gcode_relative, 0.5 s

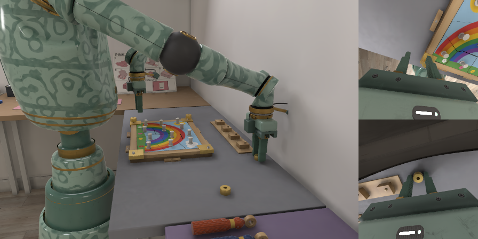R 574 -220 16, 2 -1 -100, 1 -100 1, 29. L 224 194 74, 0 0 -100, 15 -99 0, 41. Base. Camera 224 -917 357, 15 95 -29, 99 -16 -1

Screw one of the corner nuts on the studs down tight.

T1 G91 G1 X-1.5 Y-0.2 Z15.6 A0.0 B0.1 C1.5 S0.0
T2 G91 G1 X-19.5 Y-26.7 Z-0.8 A0.4 B0.0 C10.9 S40.5
